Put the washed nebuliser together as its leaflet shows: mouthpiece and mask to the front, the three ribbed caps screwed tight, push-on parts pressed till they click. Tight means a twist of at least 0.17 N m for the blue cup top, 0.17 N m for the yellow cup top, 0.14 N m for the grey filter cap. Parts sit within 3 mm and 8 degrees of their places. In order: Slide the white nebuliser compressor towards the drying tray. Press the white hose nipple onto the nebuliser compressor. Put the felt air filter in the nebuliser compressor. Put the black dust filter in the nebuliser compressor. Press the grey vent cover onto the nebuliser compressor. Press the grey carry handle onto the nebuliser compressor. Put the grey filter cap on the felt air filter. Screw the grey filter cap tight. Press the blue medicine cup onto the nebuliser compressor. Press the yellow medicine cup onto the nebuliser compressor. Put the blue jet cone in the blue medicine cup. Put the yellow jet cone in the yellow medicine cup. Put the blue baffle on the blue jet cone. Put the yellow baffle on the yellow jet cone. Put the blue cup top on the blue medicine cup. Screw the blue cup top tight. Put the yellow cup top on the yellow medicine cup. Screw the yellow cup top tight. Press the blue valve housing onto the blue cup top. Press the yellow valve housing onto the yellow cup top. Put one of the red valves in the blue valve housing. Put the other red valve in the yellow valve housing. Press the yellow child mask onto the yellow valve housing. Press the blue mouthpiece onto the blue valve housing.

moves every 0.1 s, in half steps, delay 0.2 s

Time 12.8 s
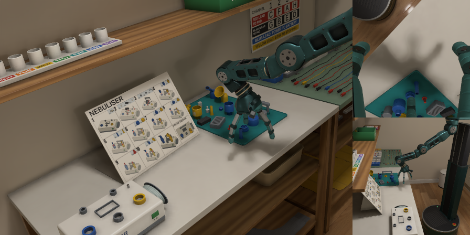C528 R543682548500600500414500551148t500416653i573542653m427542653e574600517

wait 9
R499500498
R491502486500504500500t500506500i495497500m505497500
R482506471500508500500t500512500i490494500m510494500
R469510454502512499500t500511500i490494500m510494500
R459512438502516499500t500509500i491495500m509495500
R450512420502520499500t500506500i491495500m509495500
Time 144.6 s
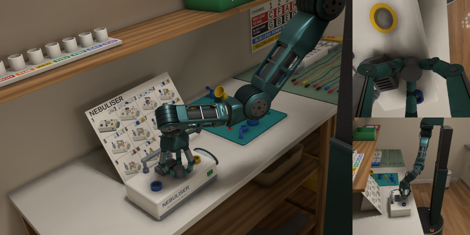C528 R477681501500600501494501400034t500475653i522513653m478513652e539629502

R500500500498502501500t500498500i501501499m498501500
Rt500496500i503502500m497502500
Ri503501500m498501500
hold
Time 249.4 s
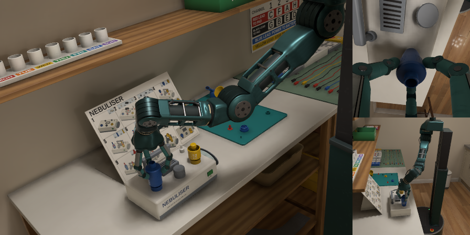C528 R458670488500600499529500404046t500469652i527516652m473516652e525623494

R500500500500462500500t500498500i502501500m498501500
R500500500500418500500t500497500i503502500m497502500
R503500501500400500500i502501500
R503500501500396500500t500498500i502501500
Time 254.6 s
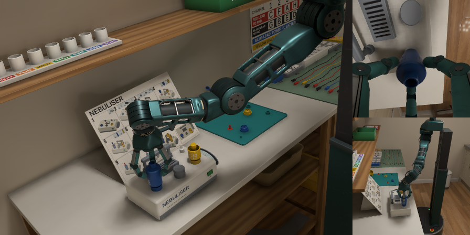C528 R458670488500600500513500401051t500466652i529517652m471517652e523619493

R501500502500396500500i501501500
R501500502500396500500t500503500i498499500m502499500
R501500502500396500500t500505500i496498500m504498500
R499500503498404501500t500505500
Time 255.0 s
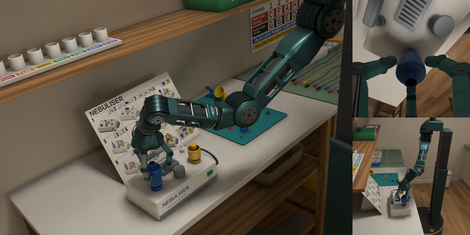C528 R459670488501600500577500436056t500463653i531518652m468518652e531632497

R499500503498440501500t500505500i497498500m504498500
R500500500500476500500t500501500i501500500m504498500
Rt500502499i498499499m503498499
R502500499500506500500t500506498i493496498m507496497
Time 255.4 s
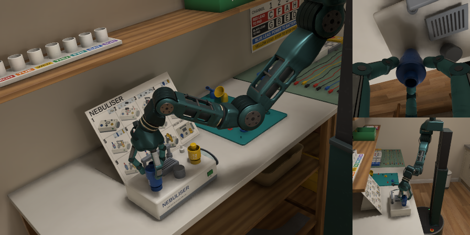C528 R458670488500600500600500494049t500468653i528516652m471517653e535638503

R501500502500542500500t500510497i488493496m511494496
R501500502500580500500t500510497i487493496m512493496
R500500500500600500500
R502500499500604500500m512493496
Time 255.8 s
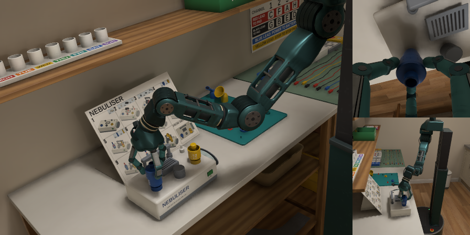C528 R458670488500600500599500485046t500469652i527516652m473516652e535638502

R502500499500604500500
R500500500502604499500t500507498i491495497m509495497
R500500500502604499500t500502499i497498499m503498499
R500500500500596500500t500499500i501500500m499500500
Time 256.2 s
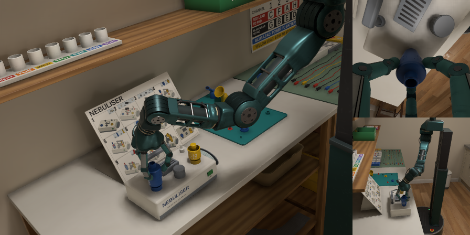C528 R458670488500600499563499422045t500469652i527515652m473516652e529630496

R500500500500562500500t500499500i501501500m499501500
R501500502500524500500t500498500i502501500m498501500
Rt500498500i502501500m498501500
R500500500500500500500t500497500i503502500m497502500
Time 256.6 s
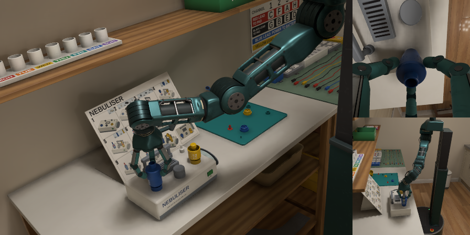C528 R458671488500600500502500400049t500467652i528516652m471517652e521616493

Ri502501500m498501500
Rt500498500
R500500500i501501500
Rt500499500
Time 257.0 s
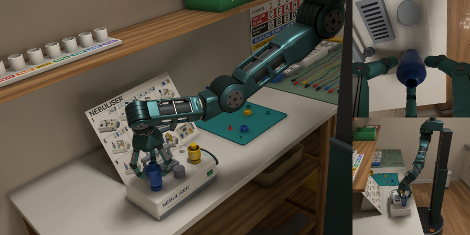C528 R458670488500600500502500400055t500464652i531518652m469518652e521615493

R500500500500478500500
R500500500500438500500m499500500
R502500499500408500500
R503500501500396500500
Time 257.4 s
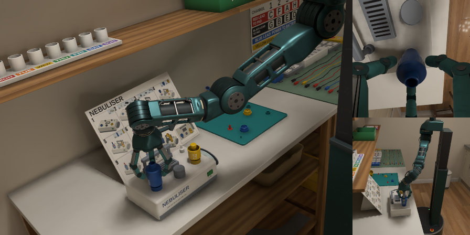C528 R458671488500600500521500402057t500463652i532518652m468518652e523620494

R503500501500394500500
R501500502500396500500
R501500502500398500500t500505500i496498500m504498500
R501500502498398501500
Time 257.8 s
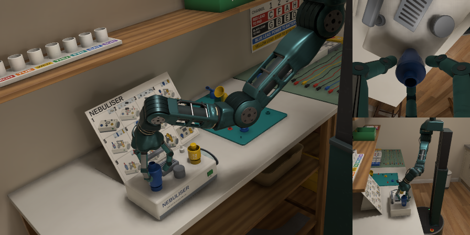C528 R459671488501600500577500437057t500463652i532518652m468518652e530631497

R499500503498418501500t500505500m504498500
R499500503501458502500t500499500i496498500m504498500
Rt500499500i496498500m504498500
R502500499500500500500i499500500m501500500
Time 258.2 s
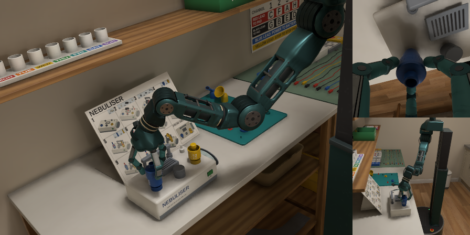C528 R458670488500600500600500495049t500467653i529517652m471517652e535638503

R502500499499524498500t500505499i496498499m505497499
R500500500499564498500t500509498i491495497m509495497
R500500500500592500500t500512496i487493495m513493494
R500500500500602500500m512493495
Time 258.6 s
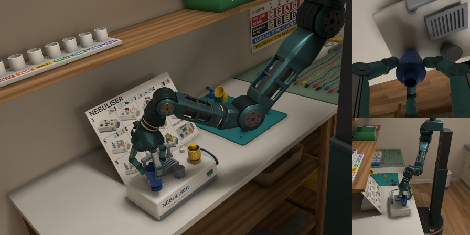C528 R459670488501600500597499476047t500467653i527516652m473516653e534637502

R500500500500604500500
R500498500500604500500t500510497
R500498500502604499500t500505499i494497498m506497498
R500498500502604499500t500501500i500500501m501500500
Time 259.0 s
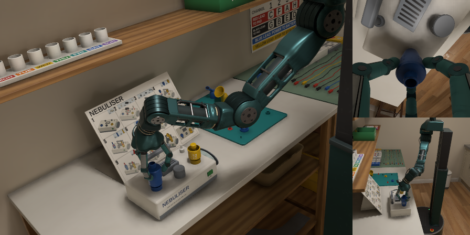C528 R458671488500600499562499422045t500468652i527515652m474515652e530631497

R501498502501582502500t500499500i501500500m499500500
R501498502501542502500t500499500i501501500m499501500
R500500500500488500500t500498499i502501499m498501499
R500500500499438498500t500497500i502501500m498501500
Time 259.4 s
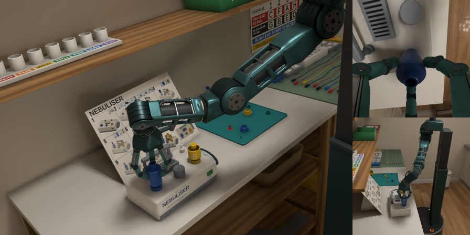C528 R458671488500600500502500400049t500467653i528516652m472516653e521616493

R502500499499406498500t500497500i503502500m498501500
R503500501500396500500m497501500
R501500502501396502500
R501500502500396500500m498501500
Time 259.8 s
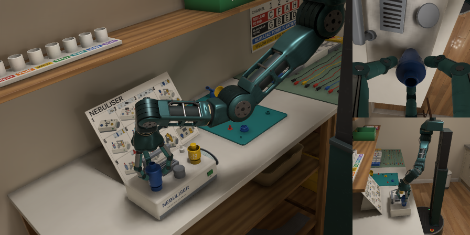C528 R458670488501600500548499412054t500464652i530518652m470517652e526625494

R501500502500396500500t500505500i496498500m504498500
R501500502498396501500m504498500
R499500503498420501500i496498500
R498500501500460500500t500499500i496498500m504498500
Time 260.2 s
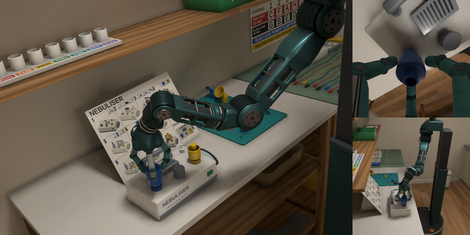C528 R459670488500600500598500479050t500466652i529517652m471517652e534637502

R500500500i496498500m499500500
Rt500501500i499499500m501500500
R502500499500524500500t500506499i494497498m505497498
R500500500500564500500t500510498i490494496m511494497
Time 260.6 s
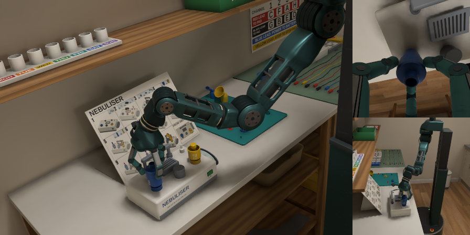C528 R458670488500600500600500496049t500466652i528516653m471516652e535638503

R500500500500592500500t500511497i487493495m513493496
R502500499500602500500m512493496
R500500500500604500500
R499500498500606500500
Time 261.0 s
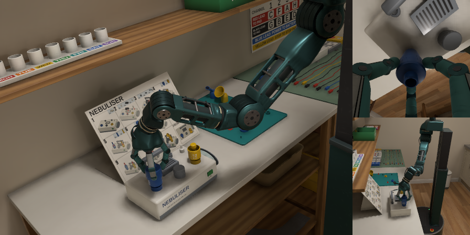C528 R459671488500600499582499443045t500468652i526515652m473516652e532634498

R500500500502604499500
R500500500502604499500
R500498500502584499500
R499498503501544502500
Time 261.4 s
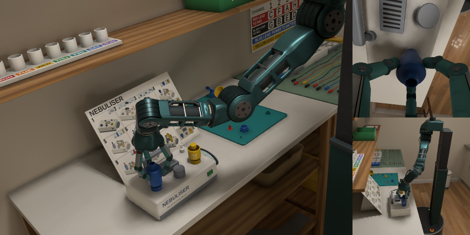C528 R459671488500600500521500402045t500468653i526515652m473516652e524621494

hold
R501498502500504500500
hold
hold
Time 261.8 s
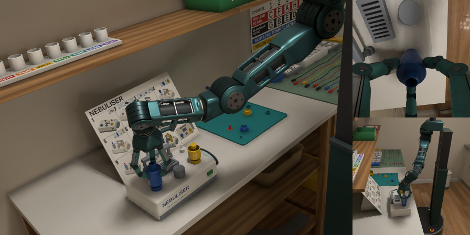C528 R458671488500600500503500400045t500469652i527515652m473515652e521616493

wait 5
R501496502t500505498i494496498m506497498
Rt500499500i499500500m501500500
Ri501500500m499500500
Rt500498500i501501500m499501500
Rt500498500i502501500m498501500
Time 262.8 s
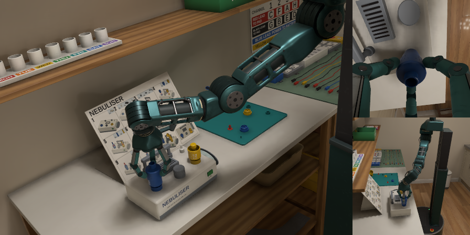C528 R458670488500600500503500400047t500468652i527516652m473516652e521616493

Rt500497500i502501500m498501500
Rt500497500i503502500m497502500
Rt500497500
R500498500
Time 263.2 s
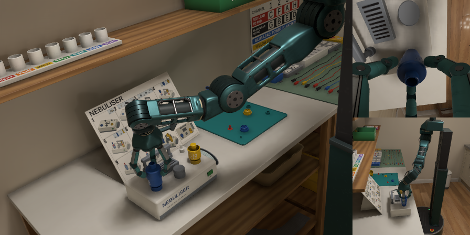C528 R458670488500600500502500400054t500464653i530518653m470518653e521615493

R500486500500494500500
R500474500500488500500
R502458499500484500500
R501446506500482500500
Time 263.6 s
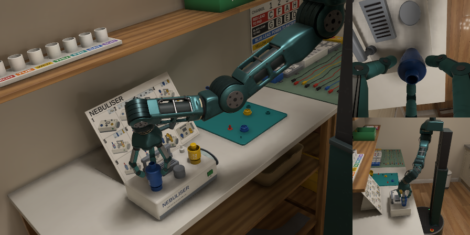C528 R458667488500600500506500400058t500463653i532518653m468519653e521616493

R495456543503478501500
R491474581504476500500t500498500i502501500m498501500
R498484604503480498500
R507484608501486497500
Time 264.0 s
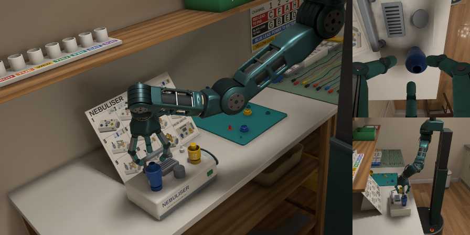C528 R458659494500600501519501402058t500463653i532519653m468519653e522618495

R519482608498490497500
R526476604498494497500
R532474602499496498500
R535472600497496499500
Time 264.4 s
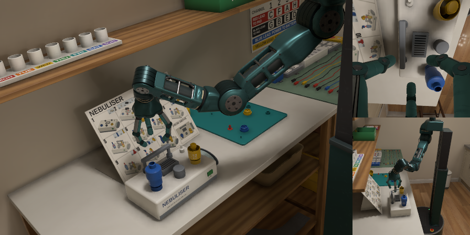C528 R460655516502600501529501404062t500461653i534519653m466520653e523625506

R537470599497496502500
R539470598500496504500
R540470597502494508500
R542470596505494509500
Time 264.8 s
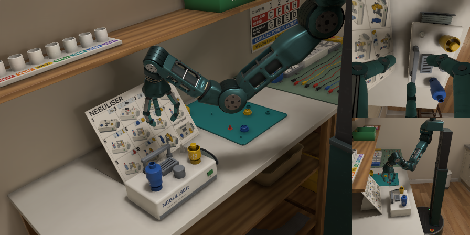C528 R467649537500600499532499405062t500461653i534520653m466520653e525630519

R544468595507494512500
R544470595511494514500
R544470595512496516500
R544472588512498516500
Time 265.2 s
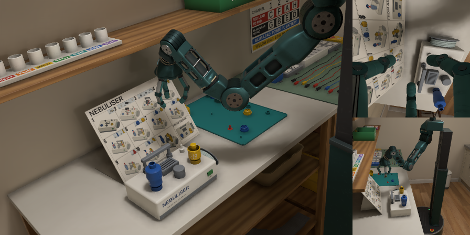C528 R477642560491599504536507407062t500461653i534520653m466520653e531635532

R538474578512498516500
R532478565511498514500
R525482548508500514500
R518488534506500510500
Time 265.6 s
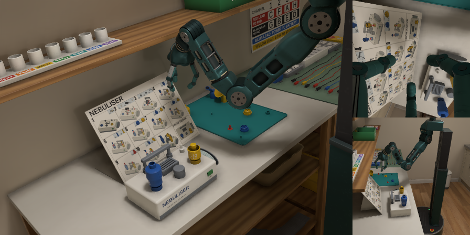C528 R484637576480597511536518409062t500461653i534520653m466520653e536638539

R509494518
hold
hold
hold
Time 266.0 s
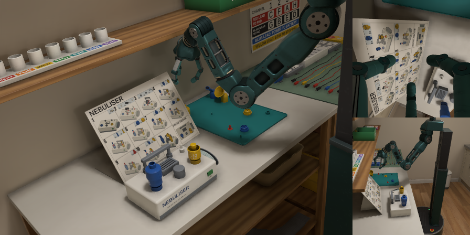C528 R488635582475596515535523409062t500461653i534520653m466520653e540640543

hold
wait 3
R499502498
R499510498e501512497
R502522499e501524497
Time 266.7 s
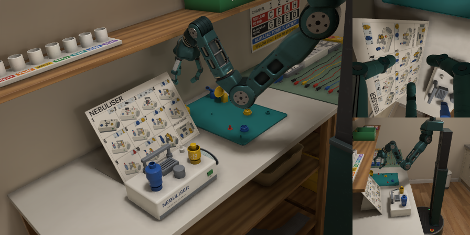C528 R487635582475596515535523409062t500461653i534520653m466520653e540640543

R503532501e500534500
R501542502e502542499
R498550501e505548497
R500552500e507548496
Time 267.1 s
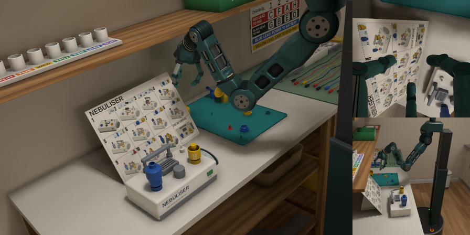C528 R488640582475596515535523409062t500461653i534520653m466520653e540646543

R500544500e503544498
R500540500e499542498
R500540500e497542499
R500542500e499544498
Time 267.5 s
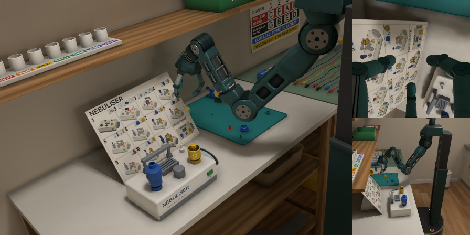C528 R487649582475596515535523409062t500461653i534520653m466520653e541654543

R500542500e501544497
R500540500e499542498
R500542500e500542500
R500542500e502544499
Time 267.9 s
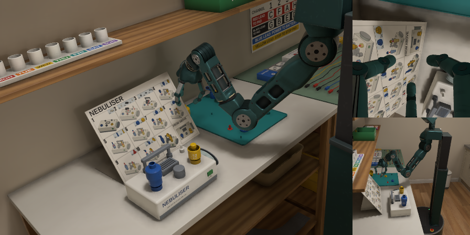C528 R487659582475596515535523409062t500461653i534520653m466520653e541665543

R500540500e500542500
R500542500e502544499
R500542500e502542499
R502540499e502542499
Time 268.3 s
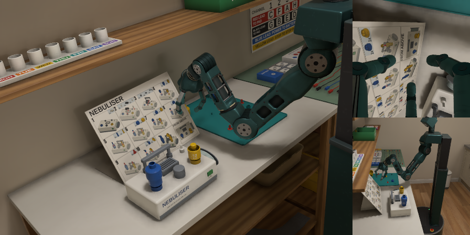C528 R487667582475596515535523409062t500461653i534520653m466520653e541672543

R500538500e499540498
R500538500e497540499
R500540500e497542499
R500538500e497542499
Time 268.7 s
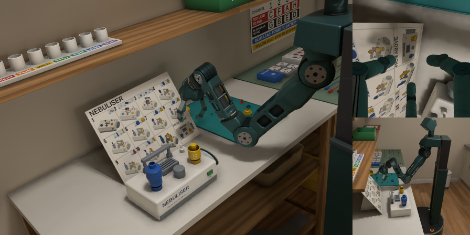C528 R487676582475596515535523409062t500461653i534520653m466520653e541680543

R500530500e494536501
R500518500e494524501
R500508500
hold
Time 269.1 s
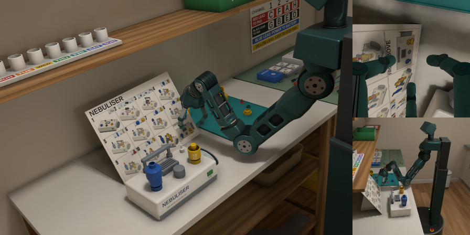C528 R487684582475596515535523409062t500461653i534520653m466520653e540688543

hold
R509496511500502496500
R519488524499504491500
R528480539499504487500
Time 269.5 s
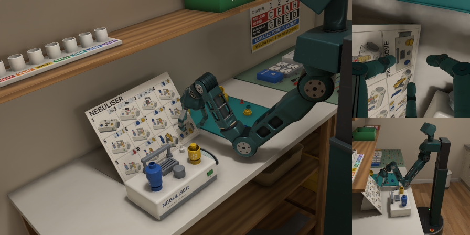C528 R488685582475596515535523409062t500461653i534520653m466520653e540689544

R532478553496502482500
R534474571491502477500
R531474586488502477500
R524478598488498479500
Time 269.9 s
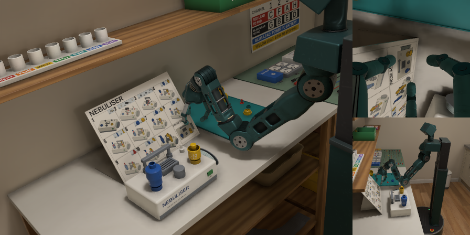C528 R493681589484598514535519408062t500461653i534520653m466520653e538685549

R518486603487496482500
R506492606487494487500
R492500606489494490500
R472510601493492497500
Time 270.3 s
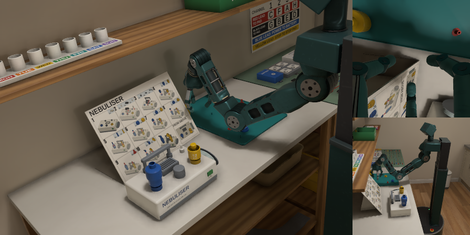C528 R499677609500600504538504408062t500461653i534520653m466520653e536672565

R458518596496490500500
R448524583500488504500
R443526572502486508500
R447534556505486509500
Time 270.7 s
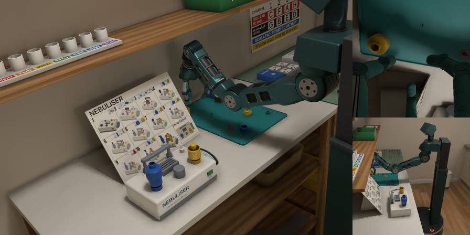C528 R493679633505600496544495410062t500461653i534520653m466520653e537653579

R455538541507488508500
R468542524506492506500
R481536511
R490524503
